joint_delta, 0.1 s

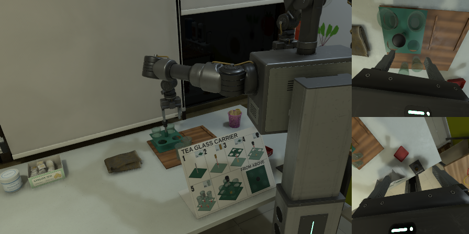R joints 151 7 -123 122 -38 40 -154, 380 -71 491, 0 0 -100, 0 -100 0, 110. L joints 94 54 -115 82 -69 5 -50, 528 486 192, 0 0 -100, 19 -98 0, 78. Torso joints 819. Base. Camera -916 509 913, 90 -3 -44, -7 -100 -7

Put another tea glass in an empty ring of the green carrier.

R500500500501500499500500 L489561504627508449558500 B500500500
